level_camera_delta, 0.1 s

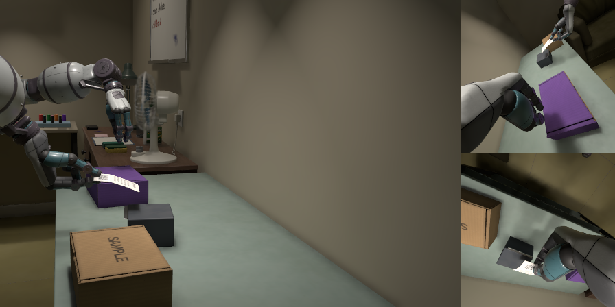R -329 256 1030, 95 18 26, -23 96 17, 0, tips 21 51 153, 25 67 155, 9 55 80. L -381 227 1495, 8 100 3, -59 3 81, 7, tips 21 -45 153, 30 -72 155, 6 -72 155. Base. Camera 416, 1 18 98, 100 -4 0

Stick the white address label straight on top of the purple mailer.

R486500553499497502501t501507498i501492498m500501499 L500502501500500500500t500501500i500500500m500500500 B500500500
